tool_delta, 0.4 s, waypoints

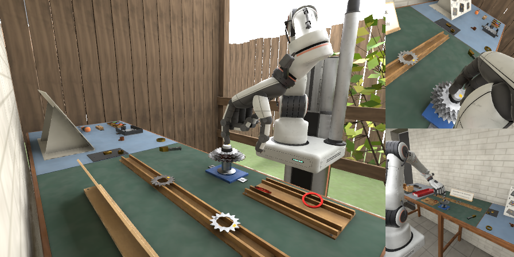R 141 177 595, -14 98 -13, -76 -2 65, 54, tips 21 15 177, 21 117 178, 9 62 106, -14 57 94, -30 56 85. Base. Camera 302, 0 22 98, 100 2 0

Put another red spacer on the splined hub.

R511449509498514512479t501514482i501486482m500500500r500500500l500500500 B500500500
